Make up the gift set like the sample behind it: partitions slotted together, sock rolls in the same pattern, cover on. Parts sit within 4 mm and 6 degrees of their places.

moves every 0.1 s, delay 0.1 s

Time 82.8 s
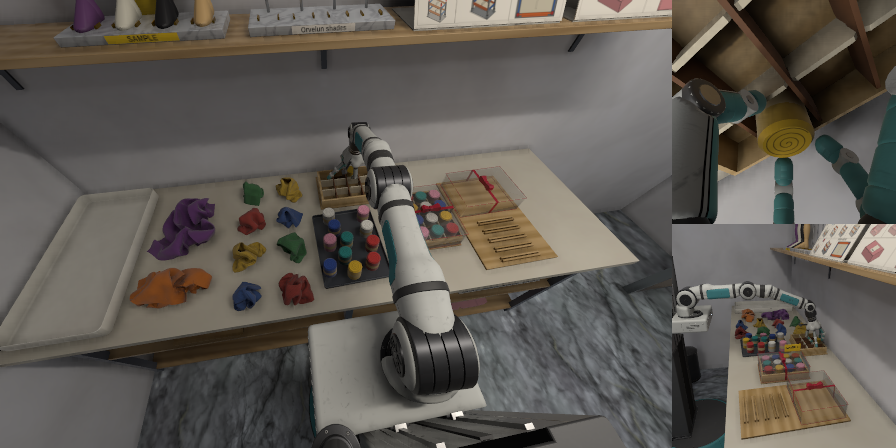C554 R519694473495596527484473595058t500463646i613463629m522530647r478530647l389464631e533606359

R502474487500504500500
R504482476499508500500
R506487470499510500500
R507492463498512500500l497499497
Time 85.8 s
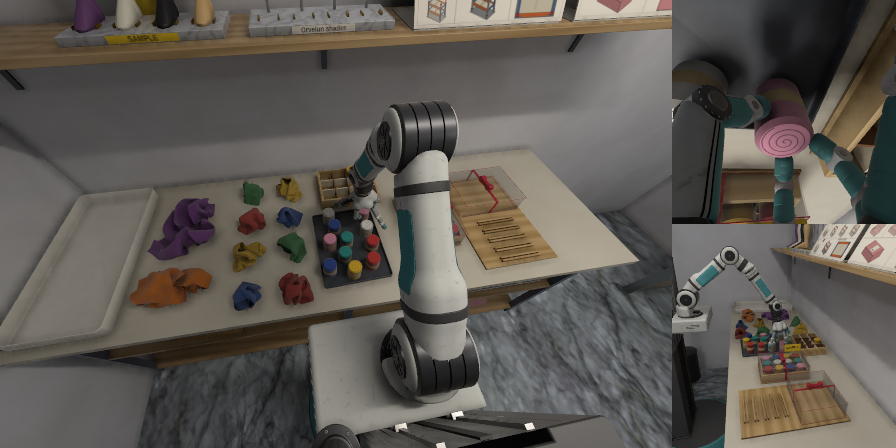C554 R529694414512597521549476584046t500468647i610464632m518525646r482525646l391465633e532555335

R500455500t500506497i494502505m497496498r503496498l506502505
R494456508500497500500i494502505l506502504
R485464521500492500500t500506498i494502504l506502504
R477479533500488500500t500505498m497497498r503497498l503501502
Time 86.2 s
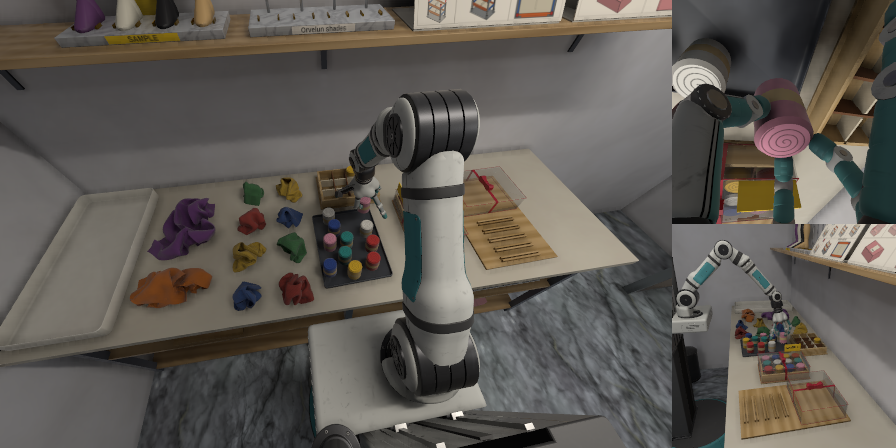C554 R528677416512597521548476584046t500468646i603467638m518525646r482525646l399467639e533548328

R473491539500486500500l504501502
R471498541500485500500i497501502m497497499r503497499l503501501
R471499541500484500500
R471499541501484500500i497501502l502501501
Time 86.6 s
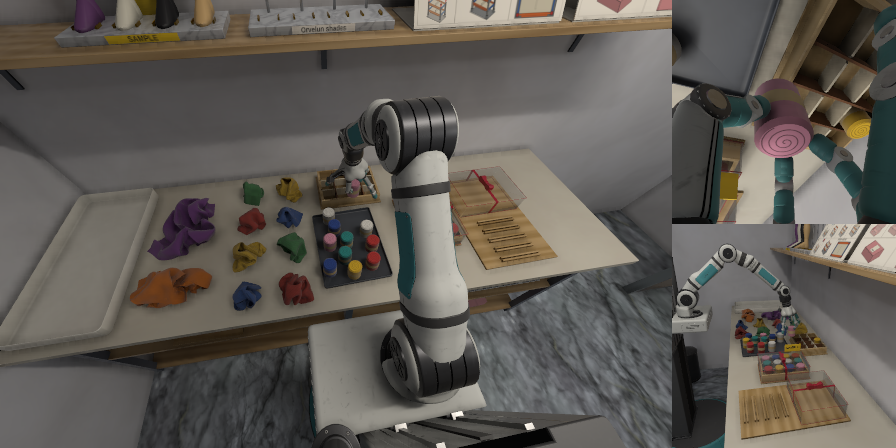C554 R516672432508597523530476592047t500468646i598468641m518525646r482525646l405469642e529554334

R471499542502484501500i499500500l502501501
R471500542502484501500
R471500541502485500500
R473499538502486500500i498501501
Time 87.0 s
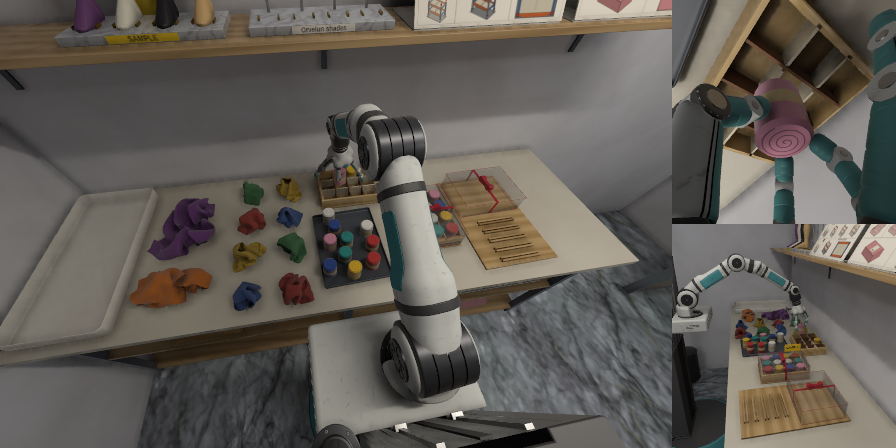C554 R503672450502597524508475597047t500468646i595469642m518525646r482525646l407470643e525568344

R476498534502488500500
R480499530502489500500
R485505523502491501500
R490511515502494501500
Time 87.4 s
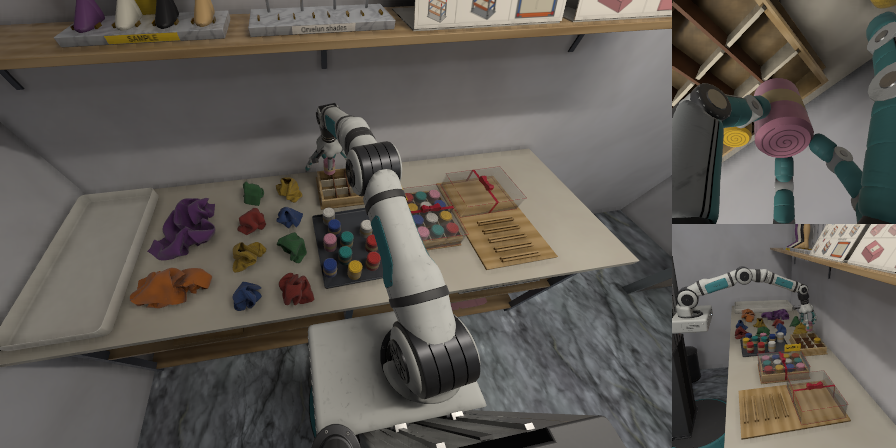C554 R492673465498597526490474596047t500468646i594470643m518525646r482525646l408470643e520588352

R496509508502497500500
R499503502
hold
hold
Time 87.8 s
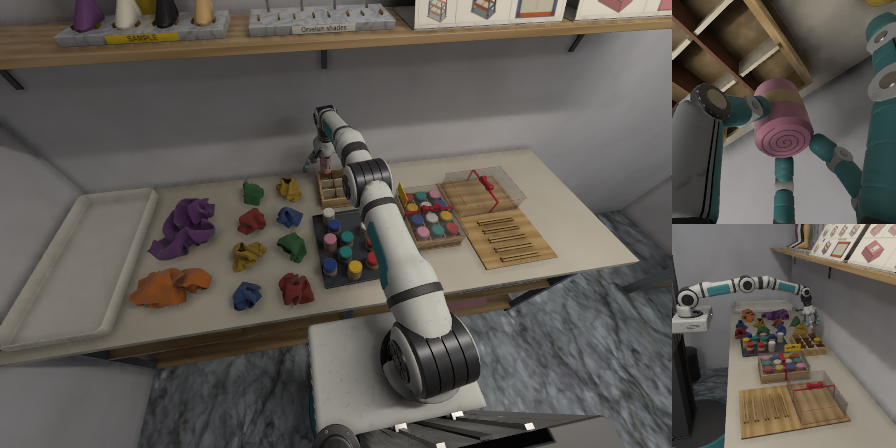C554 R489677469496596527484473595047t500468646i594470643m518525646r482525647l408470643e519599355

R501509499
R501520499500500501500
R501530498
R501530499
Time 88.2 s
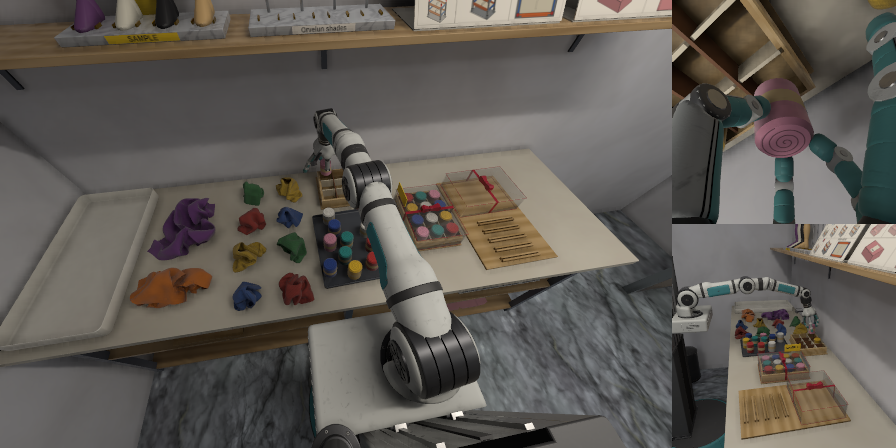C554 R489681469496596527484473595047t500468646i594470643m518525646r482525647l408470643e519601355

R501528498
R501521499t500503499m498497499r502497499l499500500
R502512499t500501500m499499500r501499500l499500500
R502505498t500499500m500501500r500501500l501500500
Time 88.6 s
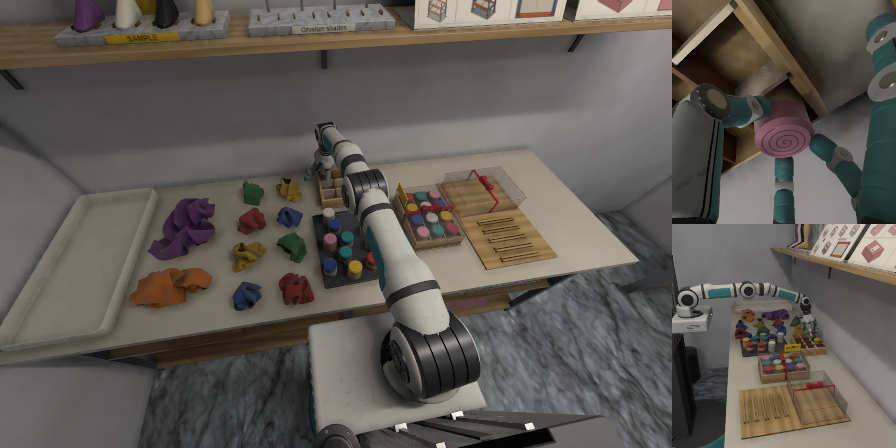C554 R489693469495596527484472595047t500468646i594470643m518525646r482525647l407470643e519609356

Rm500501500r500501500l501500500
R501499498t500499500m501501500r499501500
Rt500499500
Rt500497500m502502500r498502500
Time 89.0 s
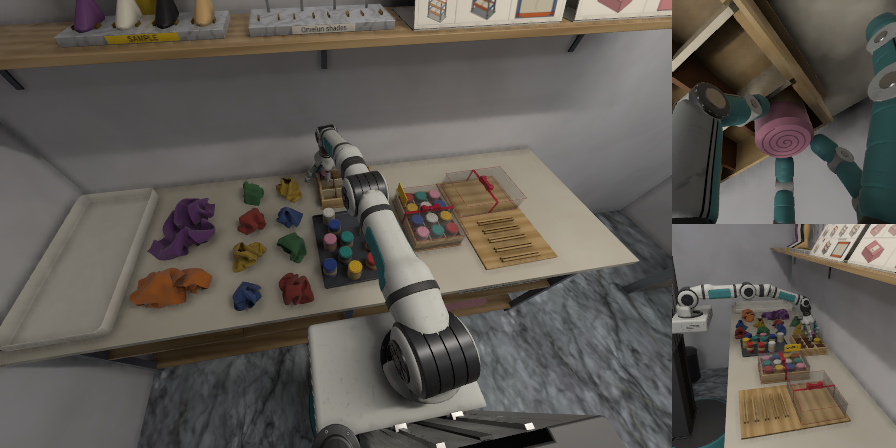C554 R489694469495596527484472595050t500467646i594470643m519527647r481527647l408470643e519610356

Rt500498500
hold
R501496498t500499500i505498497m501502500r499502500l495498497
R501485498i512496493l488496493
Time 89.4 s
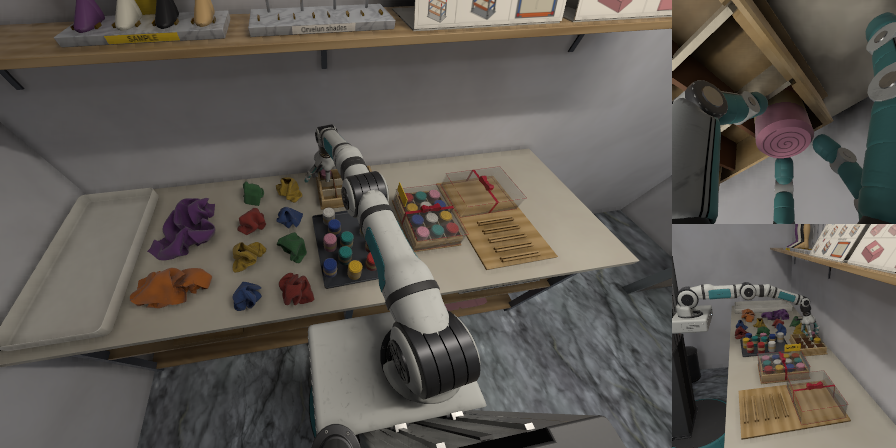C554 R489694469495596527484472595055t500465646i594470643m521529647r479529647l408470643e519610356

R502473496500502500500t500499500i513496491l485495490
R503471487499507500500i510497492l487496491
R504478476498512501500i507498494l491497493
R504487469497515501500i509497492
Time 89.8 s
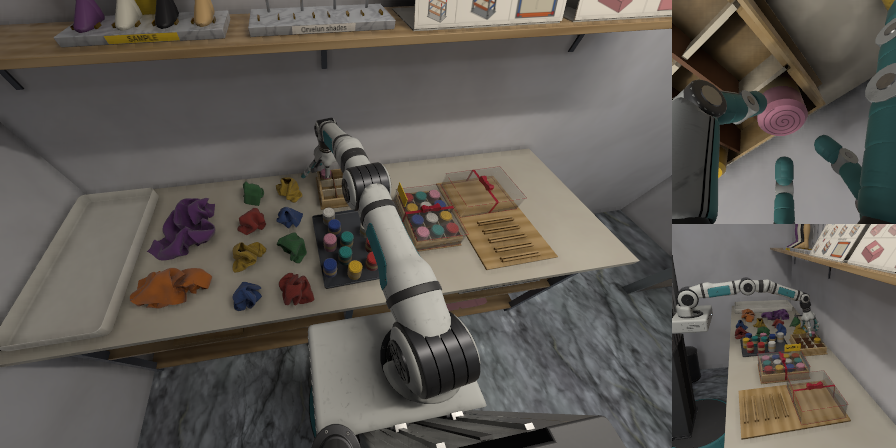C554 R489686467496596527489473596058t500464646i605466636m522530647r479530647l393465634e519600355

R505494466497517501500i507497493l498499498
R505499466497518501500
R505500466497518501500i503499497l499500499
R505500466498518501500
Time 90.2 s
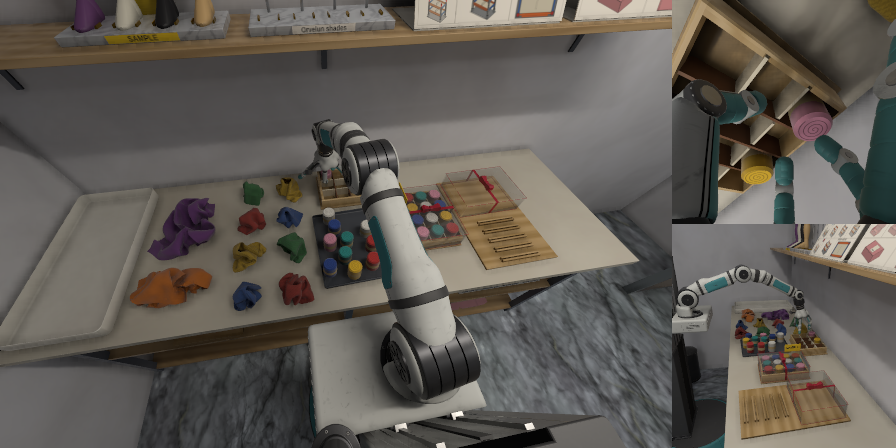C554 R491683452502597523516477596058t500464646i610464632m522530647r479530647l389463630e518578348

R505499466498518500500l498500498
R505499466498518500500
R505500467498518500500
R505500467498519500500l497499497
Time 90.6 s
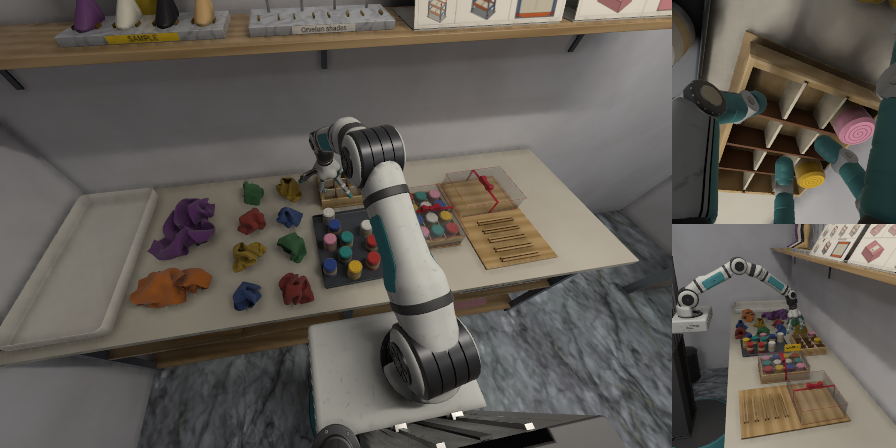C554 R493684440506598520538479590058t500464646i612464630m522530647r479530647l389464631e518570343

R505499467499519500500
R505499466499518499500
R505499466499518499500
R505500467499518499500
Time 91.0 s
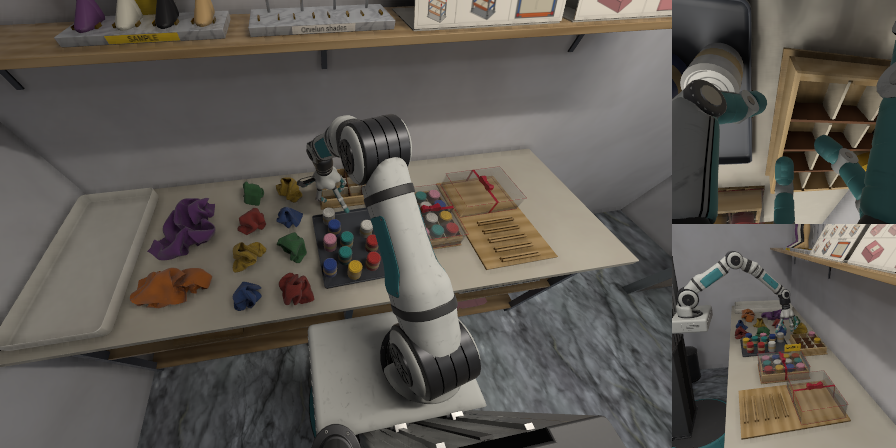C554 R495684426512598517561480577058t500464646i612464630m522530647r479530647l389464631e517563338

R505500467500518499500
R505500466500518499500
R505500466500518499500
R505500467501518499500
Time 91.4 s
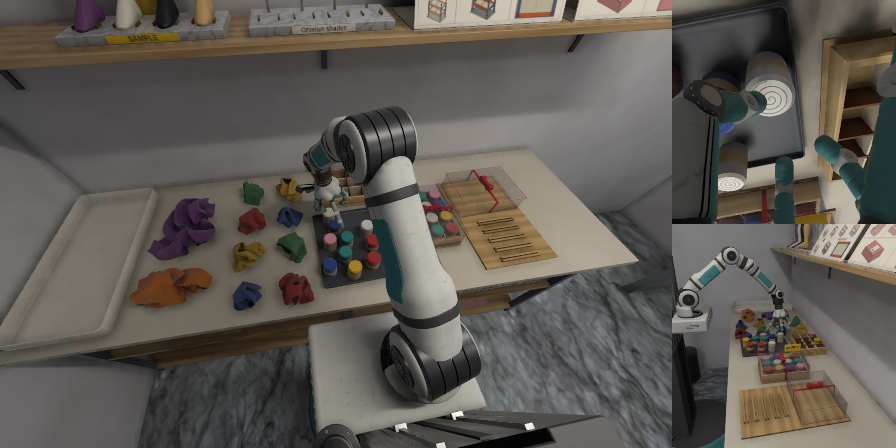C554 R497684411517598513579479558058t500464646i612464630m522530647r479530647l388464630e517556332

R505500468501518498500
R504505473500515498500
R503511481500510499500
R502510490500505500500
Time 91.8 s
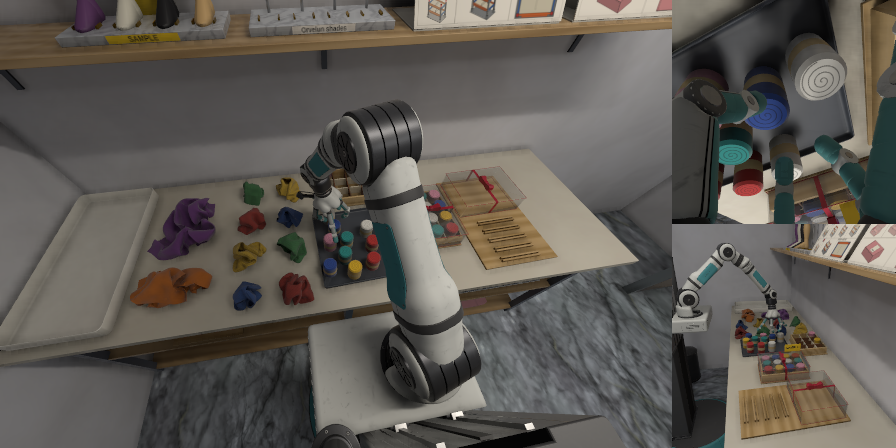C554 R499685399522597509590476536058t500464646i612464630m522530647r479530647l388464630e516552328

hold
hold
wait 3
R501499500
R501500500
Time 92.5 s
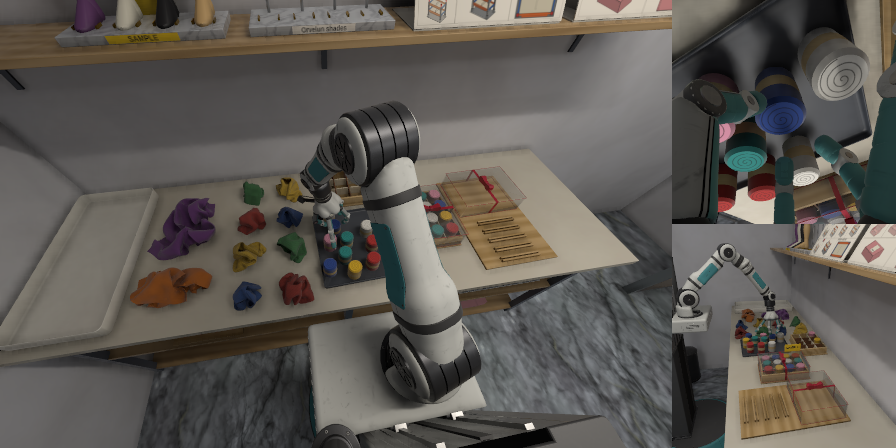C554 R499688396523597508592476532058t500464646i612464630m522530647r479530647l388464630e515553328

hold
hold
hold
R501506499
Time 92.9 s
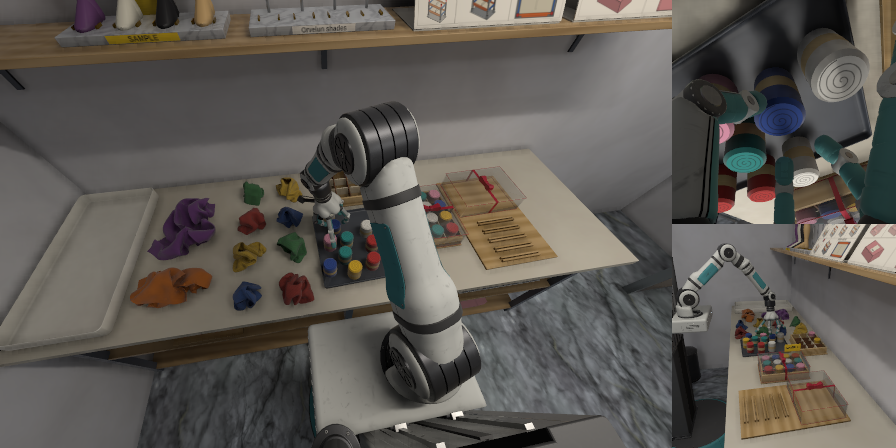C554 R499688396523597508592476532058t500464646i612464630m522530647r479530647l388464630e515553328

R501513499t500501501i501500499m499498500r501498500l499499499
R502515499t500504501m497495500r503495500
R501513500t500505500
R501508499t500506500m497495500r503495500l499500499
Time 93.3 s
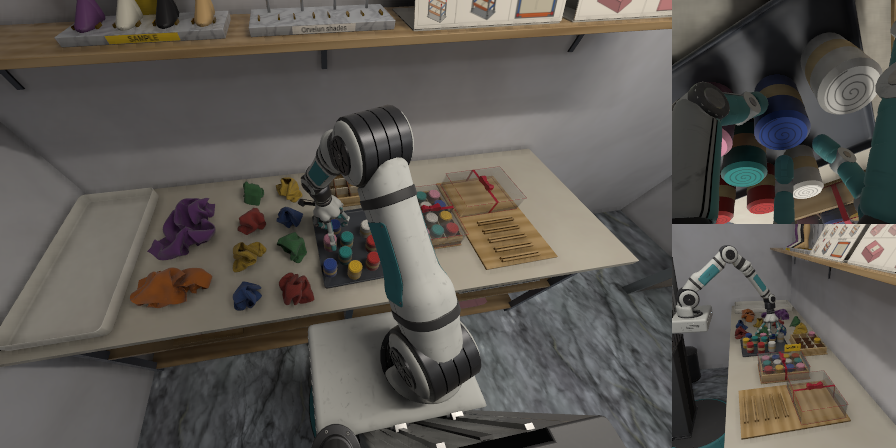C554 R499694396523597508592476532052t500466647i611464631m520527647r480527647l388463630e514556330

R501502499t500503499m499498499r501498499
Rt500506498i500500499m497496498r504495498l501501501
Rt500510495i497501502m494493496r506492496l504501503
R501497499t500511495i494502505m494492496r506491496l506502505
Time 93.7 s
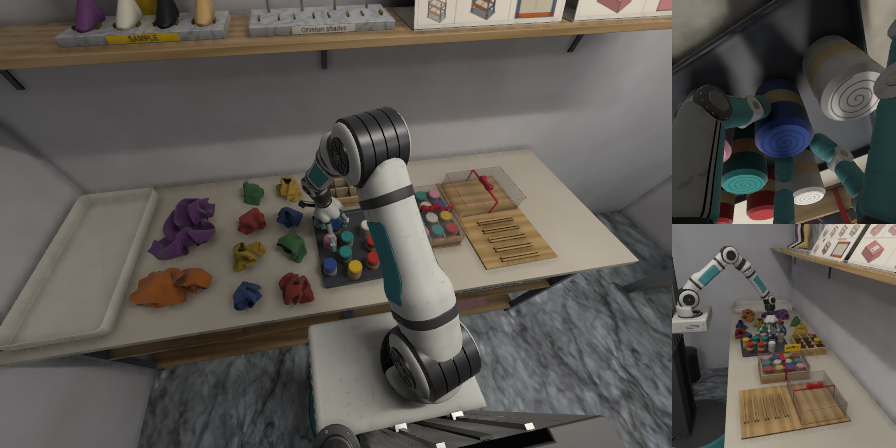C554 R499695396523597508592476532047t500469647i608465634m519525646r482526647l391465633e514557331

R501486499t500508497i495501504m495494497r505492497l506502505
R501472499t500507497i497501503r504494497l504501503
R501458500t500506498i498501501m496495498l502501502
R502452504500498500500
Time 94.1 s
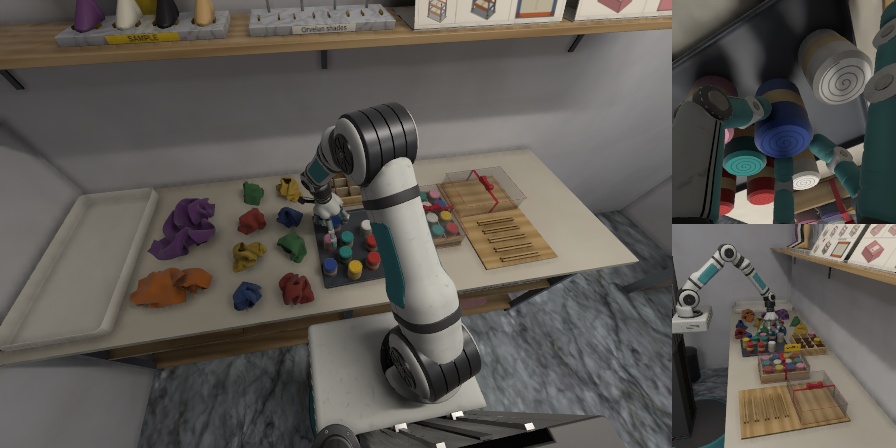C554 R499687396523597508591476533047t500469646i601467639m518525646r481526647l399467639e515554328

R503458515500492501500i497501502m497496499r504495498l501500500
R503472526499486501500i495501503
R504486532499483501500r504496498l501500501
R504495533499482502500t500506498m497496498l504501502
